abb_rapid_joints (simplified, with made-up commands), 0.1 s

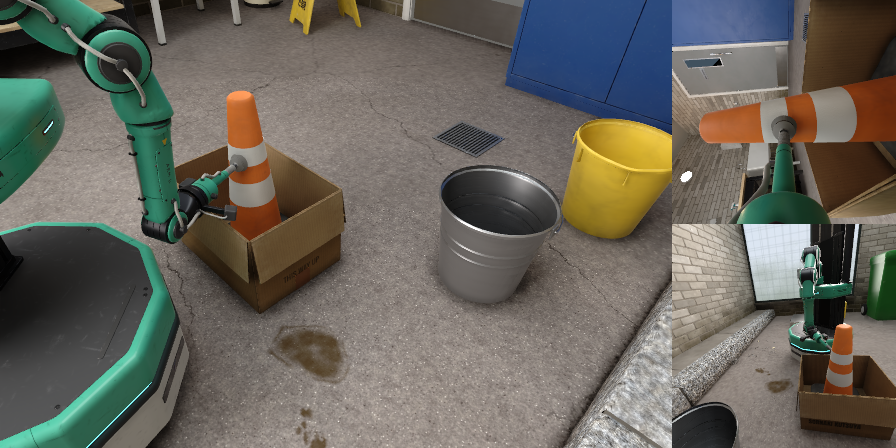R joints -35 63 60 62 -35 -89 87, 360 403 319, 34 94 -10, -3 -10 -99, 0. Torso joints 268. Camera 591 -522 913, 0 77 -64, 100 1 1
MoveAbsJ [-35.4,63.1,60.5,62.1,-34.6,-88.6,86.6], v10, fine, tool0;
g_MoveTo 0.0;
Set_torso [267.7];

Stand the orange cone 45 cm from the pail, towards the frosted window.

MoveAbsJ [-36.0,62.2,60.2,62.6,-34.0,-87.9,87.2], v40, fine, tool0;
